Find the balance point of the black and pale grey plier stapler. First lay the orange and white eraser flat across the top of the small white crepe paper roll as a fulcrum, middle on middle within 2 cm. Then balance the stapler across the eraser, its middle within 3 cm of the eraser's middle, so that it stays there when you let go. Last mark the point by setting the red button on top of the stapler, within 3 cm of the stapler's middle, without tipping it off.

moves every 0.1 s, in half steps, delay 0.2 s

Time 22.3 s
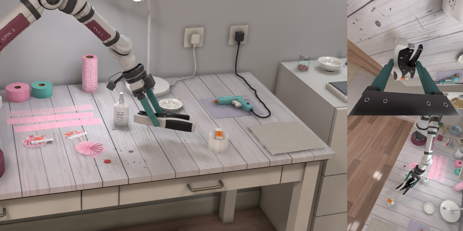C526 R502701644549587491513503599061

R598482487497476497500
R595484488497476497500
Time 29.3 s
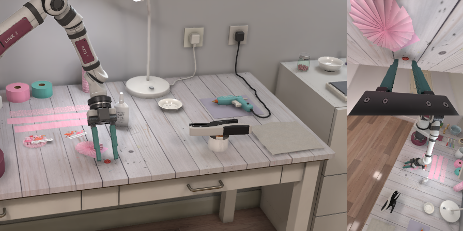C526 R463717608520575437595500531038

hold
R500500500500500500462
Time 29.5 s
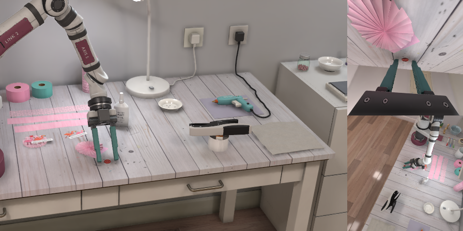C526 R463718608520575437595500531038

hold
hold
hold
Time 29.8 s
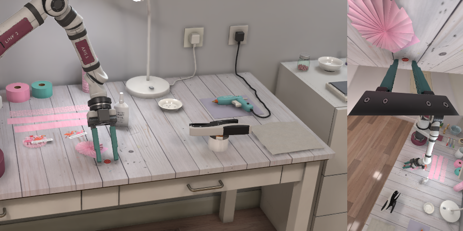C526 R463718608520575437595500531034

hold
hold
